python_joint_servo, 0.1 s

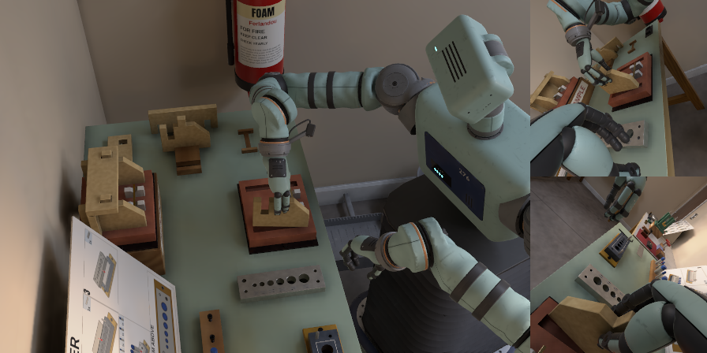R joints 69 58 -24 119 119 -103 36, 487 -130 946, -1 -1 -100, 45 89 -1, 10, tips 14 27 105, 21 49 106, 5 50 104. L joints 98 77 -58 126 123 -70 25, 441 99 973, 0 0 -100, -36 93 0, 23, tips 12 -21 104, 20 -57 105, 6 -58 105. Torso joints 134. Base. Camera 920 587 1931, -33 -60 -73, -88 48 1
right.servo_j([1.209, 1.021, -0.413, 2.070, 2.079, -1.793, 0.627])
right.gripper.move(0.010)
right.move_thumb(0.014, 0.027, 0.105)
right.move_index(0.021, 0.049, 0.106)
right.move_middle(0.005, 0.050, 0.104)
left.servo_j([1.708, 1.345, -1.009, 2.208, 2.153, -1.227, 0.440])
left.gripper.move(0.023)
left.move_thumb(0.012, -0.021, 0.104)
left.move_index(0.020, -0.057, 0.105)
left.move_middle(0.006, -0.058, 0.105)
torso.move(0.134)
base.move(0.000, 0.000, 0.000)

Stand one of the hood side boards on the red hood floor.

right.servo_j([1.311, 1.014, -0.516, 2.095, 2.054, -1.874, 0.715])
right.gripper.move(0.000)
right.move_thumb(0.018, 0.047, 0.098)
right.move_index(0.018, 0.037, 0.102)
right.move_middle(0.005, 0.044, 0.102)
left.servo_j([1.706, 1.345, -1.009, 2.207, 2.152, -1.225, 0.438])
left.move_thumb(0.013, -0.021, 0.104)
